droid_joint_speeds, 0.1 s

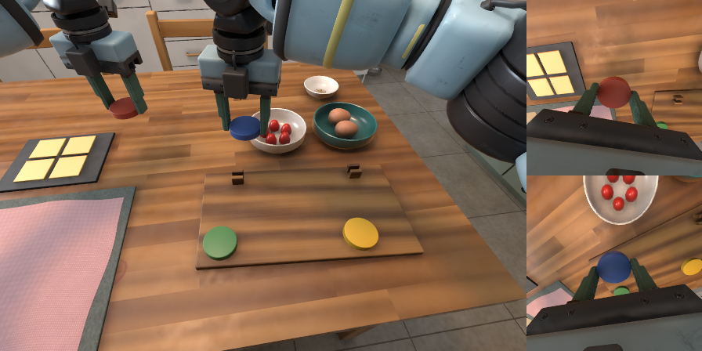R joints 135 1 -86 63 97 -98 73, 580 33 135, -1 0 -100, -17 -99 0, 56. L joints 134 35 -85 71 93 -101 25, 635 262 139, 0 -1 -100, -20 -98 1, 55. Torso joints 260. Base. Head 0 50. Camera 235 0 406, 64 0 -77, 0 -100 0

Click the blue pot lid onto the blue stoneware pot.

[0.02, -0.17, 0.01, -0.33, -0.02, -0.03, -0.14, 0.58, 0.00, 0.00, 0.00, -0.01, 0.00, 0.00, -0.01, 0.58, 0.000, 0.000, 0.000, 0.00, 0.00, 0.00]
